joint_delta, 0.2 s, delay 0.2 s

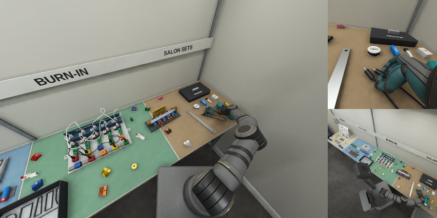R joints 53 76 38 56 12 46 -42, 591 -184 -1, -5 55 -84, 100 3 -5, 4, tips 15 28 91, 15 51 92, 5 37 62. Torso joints 549. Base. Head 0 48. Camera 19 158 699, 67 0 -74, 0 -100 0

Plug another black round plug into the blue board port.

R512497509520505483488496t501507496i502489495m500500498 B500500500
